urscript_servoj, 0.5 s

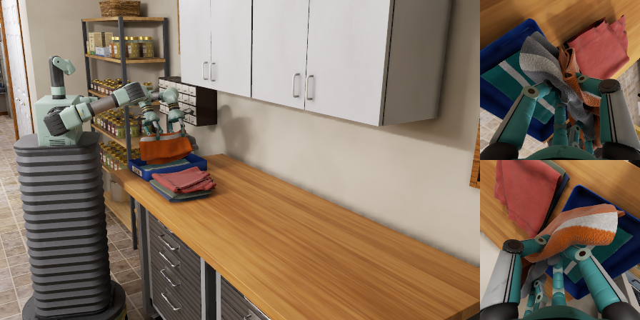R joints 111 -6 -105 85 -124 121 114, 489 28 203, 22 -40 -89, -30 84 -45, 21, tips 0 -22 145, -5 -1 143, -26 10 146. L joints 94 28 -85 77 -105 86 -45, 623 73 203, 16 -42 -89, 31 -84 45, 12, tips 0 28 147, 2 -5 145, -8 -4 143. Torso joints 480. Base. Camera 420 -2354 765, 21 94 -28, 98 -21 1
servoj([1.9312, -0.1077, -1.8391, 1.4815, -2.1642, 2.1189, 1.9896]) # right
rq_move(218) # right
set_thumb([0.000, -0.022, 0.145]) # right
set_index([-0.005, -0.001, 0.143]) # right
set_middle([-0.026, 0.010, 0.146]) # right
servoj([1.6364, 0.4860, -1.4773, 1.3497, -1.8282, 1.4992, -0.7940]) # left
rq_move(233) # left
set_thumb([0.000, 0.028, 0.147]) # left
set_index([0.002, -0.005, 0.145]) # left
set_middle([-0.008, -0.004, 0.143]) # left
set_torso([0.480])
set_base([0.000, 0.000, 0.0000])

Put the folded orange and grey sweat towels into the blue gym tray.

servoj([1.8904, -0.1749, -1.8762, 1.4477, -2.1920, 2.1094, 2.0202]) # right
rq_move(245) # right
set_thumb([0.000, -0.004, 0.136]) # right
set_index([-0.023, -0.014, 0.125]) # right
set_middle([0.001, 0.000, 0.133]) # right
servoj([1.5683, 0.5536, -1.4565, 1.4109, -1.8318, 1.4278, -0.7717]) # left
rq_move(236) # left
set_thumb([0.000, 0.004, 0.136]) # left
set_index([-0.020, 0.012, 0.126]) # left
set_middle([0.011, 0.007, 0.129]) # left
set_base([0.000, 0.000, -0.0001])
